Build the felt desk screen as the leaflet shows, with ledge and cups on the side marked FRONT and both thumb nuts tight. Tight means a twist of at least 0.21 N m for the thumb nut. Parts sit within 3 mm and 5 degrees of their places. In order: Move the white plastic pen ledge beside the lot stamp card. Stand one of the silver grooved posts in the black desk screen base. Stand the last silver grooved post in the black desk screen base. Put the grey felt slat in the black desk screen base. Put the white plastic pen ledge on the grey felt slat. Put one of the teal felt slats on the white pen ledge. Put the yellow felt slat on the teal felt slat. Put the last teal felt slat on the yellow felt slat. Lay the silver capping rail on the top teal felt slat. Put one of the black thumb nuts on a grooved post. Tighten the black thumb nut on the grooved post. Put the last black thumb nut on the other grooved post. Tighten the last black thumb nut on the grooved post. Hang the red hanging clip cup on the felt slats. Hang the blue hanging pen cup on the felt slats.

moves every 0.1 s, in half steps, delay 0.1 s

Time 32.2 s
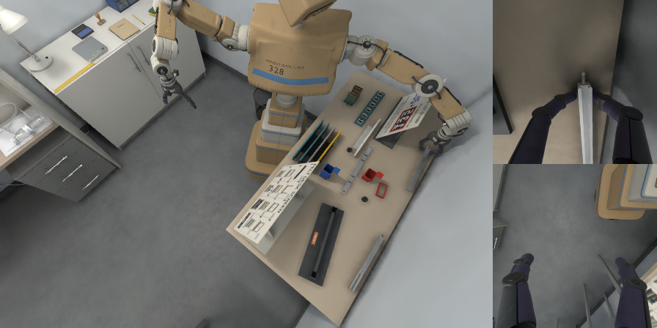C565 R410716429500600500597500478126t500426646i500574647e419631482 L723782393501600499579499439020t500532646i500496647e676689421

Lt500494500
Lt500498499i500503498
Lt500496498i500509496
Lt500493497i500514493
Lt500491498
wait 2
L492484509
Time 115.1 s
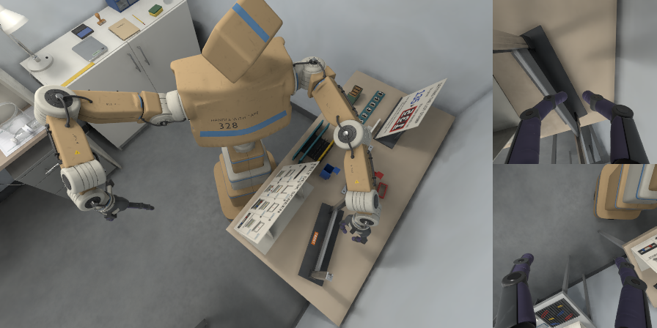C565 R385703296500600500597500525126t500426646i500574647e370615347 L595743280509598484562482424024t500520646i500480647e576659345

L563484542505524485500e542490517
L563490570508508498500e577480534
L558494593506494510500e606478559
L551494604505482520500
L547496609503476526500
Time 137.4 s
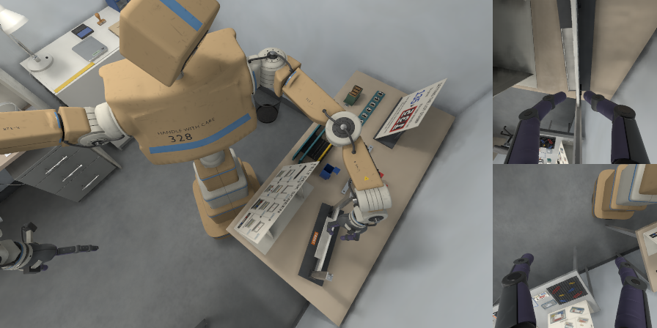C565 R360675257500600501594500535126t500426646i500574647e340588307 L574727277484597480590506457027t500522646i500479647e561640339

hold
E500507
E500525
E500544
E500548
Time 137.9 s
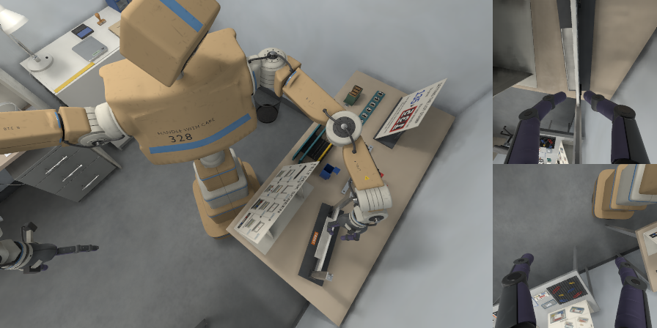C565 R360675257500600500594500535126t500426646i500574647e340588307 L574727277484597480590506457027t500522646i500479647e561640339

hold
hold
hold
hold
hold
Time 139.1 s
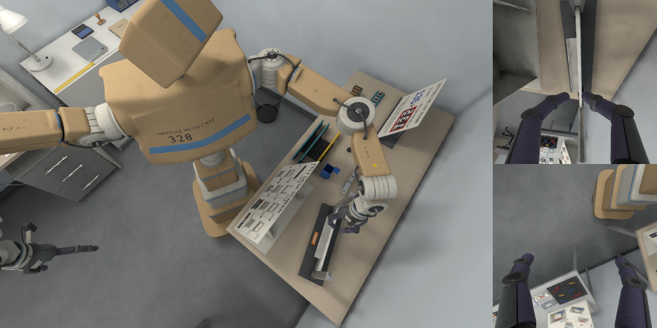C565 R360675257500600501594500535126t500426646i500574647e340588307 L575721288484596479589505455017t500518645i500485645e576634357

L506444602500506500500i500496502
L506450604500506500500t500505502i500492503
L506462604501506502500
L509484610501506502500
L512510613501508502500
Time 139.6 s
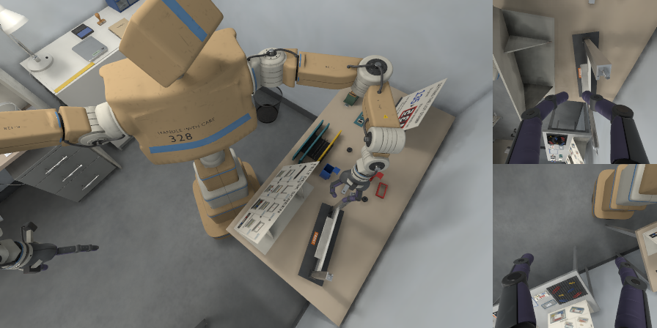C565 R360675257500600500594500535126t500426646i500574647e340588307 L577709312484596478587503451021t500520646i500482646e585630380

L514530607503508501500
L513540604503508501500
L513546604501508502500
L513546604500506500500
L514544601500506500500
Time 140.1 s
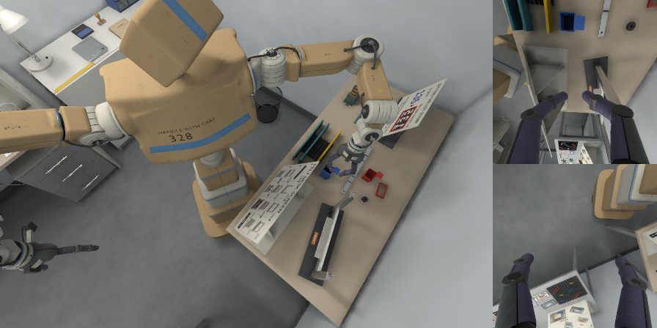C565 R360675257500600500594500535126t500426646i500574647e340588307 L581719343482596479583503445022t500520646i500481647e585635410

L512546602500506500500
L511546600500506500500
L509548601499506498500e474508561
L503552597499506498500e474508555
L497558593499504498500e476504545
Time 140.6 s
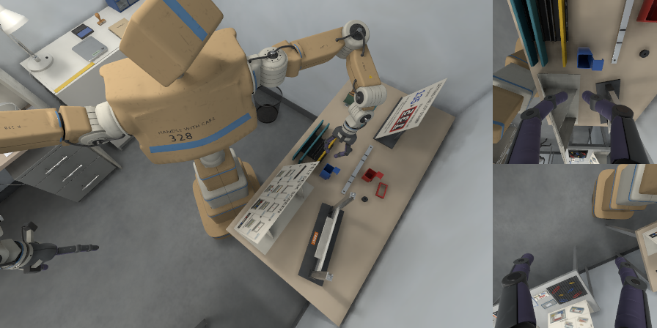C565 R360675257500600500594500535126t500426646i500574647e341588307 L584732369482596480580503440022t500520646i500481647e578637428

L493562593499504498500e478498536
L491562589e482502528
L487564591498502496500e492496517
L488562588498502496500e503488497
L490552577498502496500e514490481
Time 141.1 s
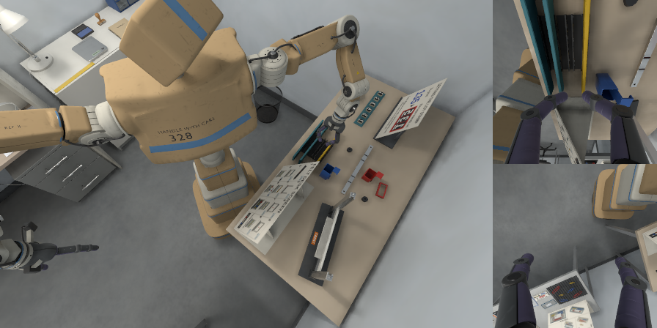C565 R360675257500600500594500535126t500426646i500574647e341588307 L582750394482596480578501437022t500520646i500481647e575636433

L492542560e515498474
L493526540499502498500e513502479
L495514524e507502486
L496504511e502502495
Le501500497
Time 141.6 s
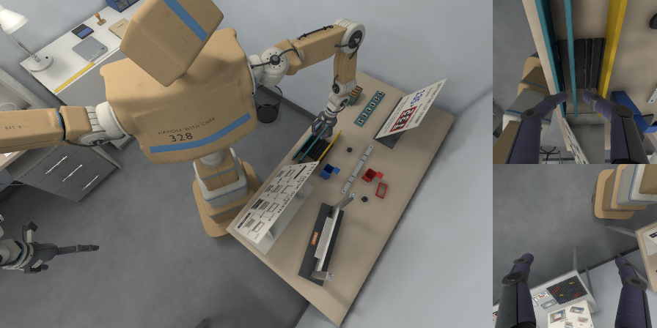C565 R360675257500600500594500535126t500426646i500574647e341588307 L580759406483596480577500436022t500520646i500481647e578636429

hold
hold
hold
hold
L497498499
hold
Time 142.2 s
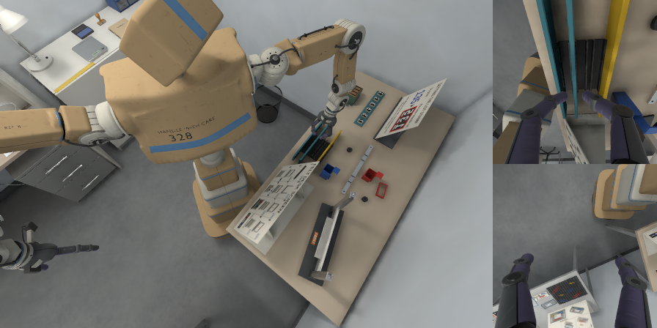C565 R360675257500600500594500535126t500426646i500574647e341588307 L580759406483597480577500436022t500520646i500481647e578636428

L499498498
hold
hold
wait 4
L496518502500498500500
L495538502
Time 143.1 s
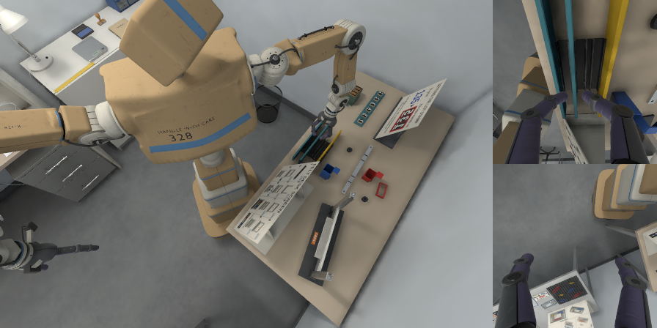C565 R360675257500600500594500535126t500426646i500574647e341588307 L580759405483596480577500436022t500520646i500481647e579637426

L496546502501500497500
L496544502
L495540502
L497534503e500542476
L499528503
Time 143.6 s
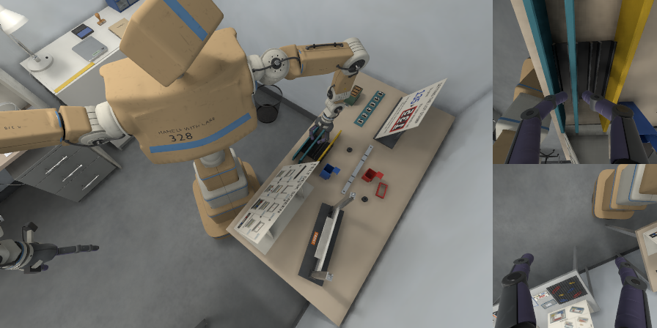C565 R360675257500600500594500535126t500426646i500574647e341588307 L580771405484597480577500436022t500520646i500481647e583648413

L499518503
L498508501
hold
Li500497501
Li500496501
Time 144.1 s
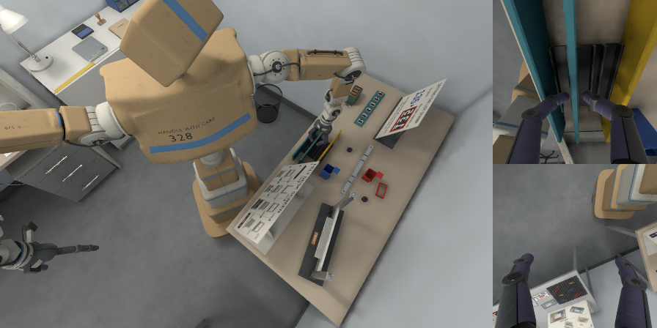C565 R360675257500600500594500535126t500426646i500574647e341588307 L580775405484597480577500436020t500520646i500483646e582652411

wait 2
Li500495501
hold
Li500495501
Li500494501
hold
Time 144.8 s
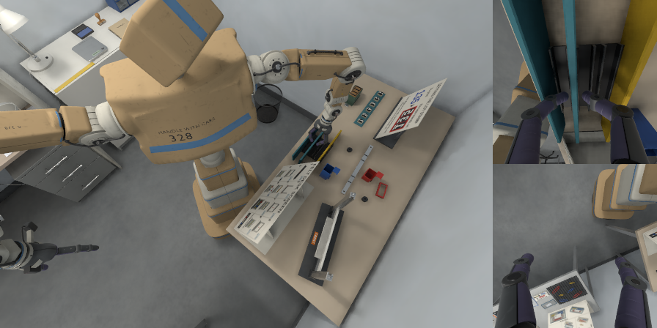C565 R360675257500600500594500535126t500426646i500574647e341588307 L580775405484597480577500436021t500520646i500482646e582651411

hold
hold
Li500495501
hold
Lt500495500i500503501
Li500504500
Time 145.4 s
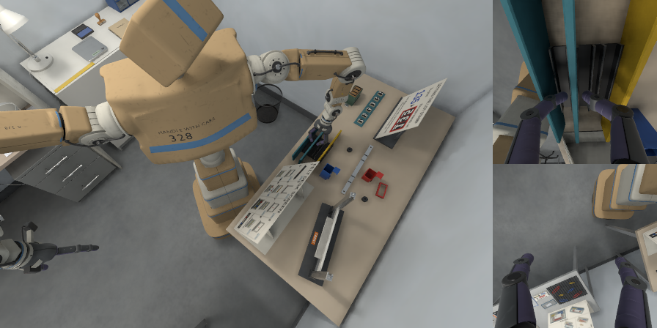C565 R360675257500600500594500535126t500426646i500574647e341588307 L580775405484597480577500436022t500520646i500481646e582651411

Lt500495500i500505500
Lt500495500i500505500
Lt500495500i500505500
Lt500495500i500505500
Lt500495500i500505500
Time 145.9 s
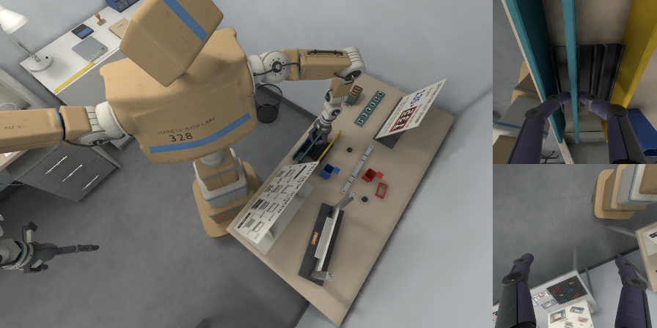C565 R360675257500600500594500535126t500426646i500574647e341588307 L580775405484597480577500436007t500512646i500488647e582652411

Lt500495497i500509496
Lt500486492i500523487
Lt500477486i500535477
L498498501t500475485i500536476
hold
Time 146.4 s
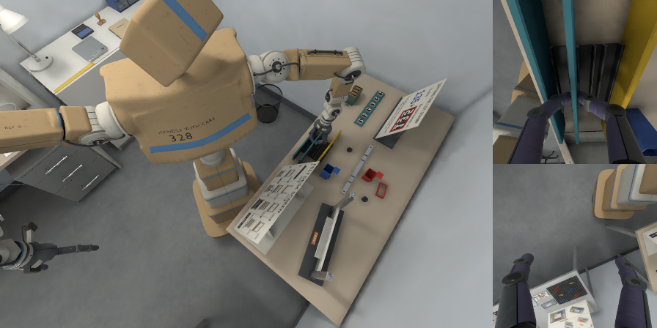C565 R360675257500600500594500535126t500426646i500574647e341588307 L580775405484597480577500436000t500509645i500491645e582652411

hold
L498478501
L499458498
L501448488500498500500
L503442472
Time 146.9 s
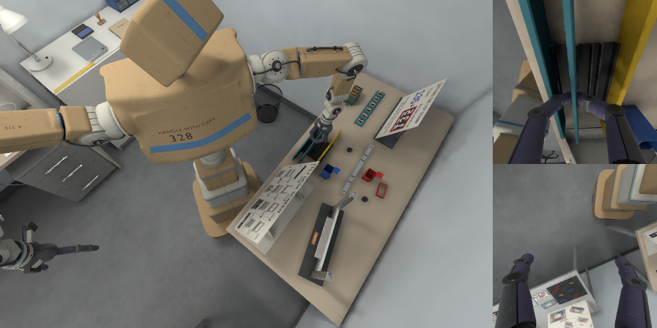C565 R360675257500600500594500535126t500426646i500574647e341588307 L580770405485597480577499437000t500508644i500492645e582644417

L505432452500496500500
L508424433500496500500
L512422427501496502500
L513420425501496502500
L513422425501494502500
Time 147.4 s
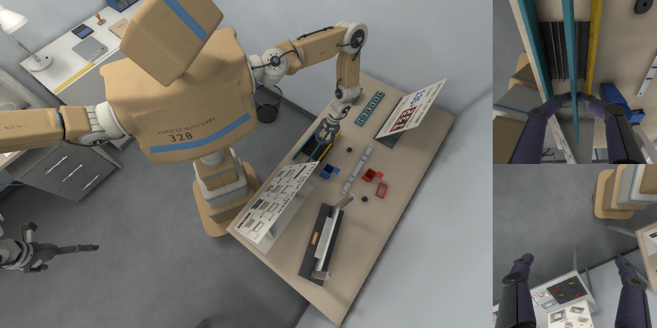C565 R360675257500600500594500535126t500426646i500574647e341588307 L583751389486597480580499440000t500508644i500492645e578634428

L513424425501494502500
L509424422501494502500
L504426420
L495430415500496500500
L487438412500494500500
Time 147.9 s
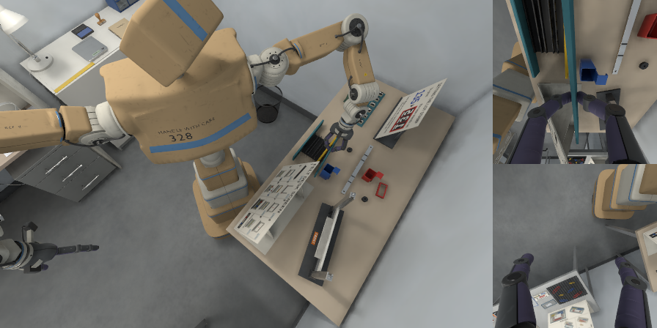C565 R360675257500600500594500535126t500426646i500574647e341588307 L585731368486597479582500443000t500508644i500492645e580633425

L482442410501494502500
L478446409501494502500
L475446408
L475446408498496501500
L476446410498494501500
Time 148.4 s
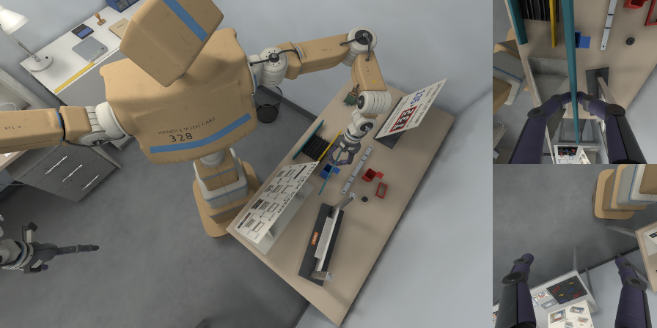C565 R360675257500600500594500535126t500426646i500574647e341588307 L580716343487597479585500447000t500508644i500492645e585636408

L476446410500494500500
L474444406501496502500e505484402
L474446406501496502500e499466402
L474446406500494500500e491456406
L478450409499494498500e481450408
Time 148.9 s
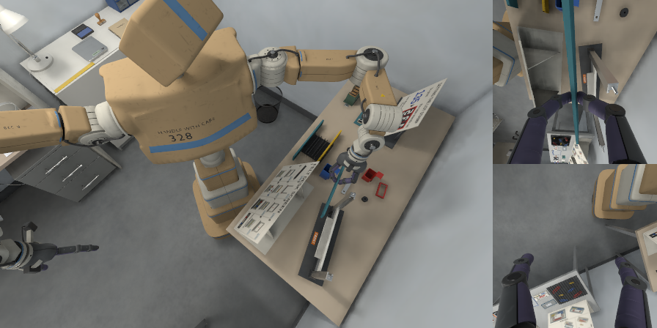C565 R360675257500600500594500535126t500426646i500574647e340588307 L574703318487597478587501451000t500508644i500492645e586631384

L483456402499496498500e471442404
L491470399500496500500e461448401
L502486399500494500500e452464401
L509498400497494499500
L511504415497496499500
